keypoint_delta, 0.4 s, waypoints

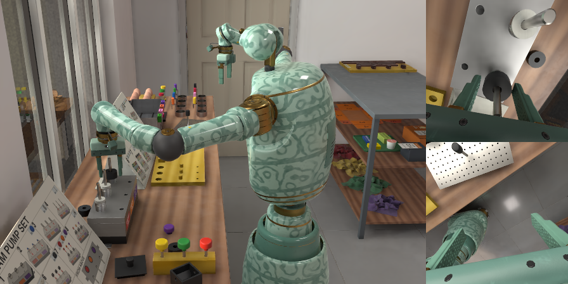R 56 554 2169, 0 100 0, 32 0 95, 110. L -349 696 1451, 0 100 0, -99 0 -16, 53. Base. Camera 807, 0 37 93, 100 0 0

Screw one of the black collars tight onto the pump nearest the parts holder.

R501500500499500500499500500 L500500499501500495498500507 B500500500
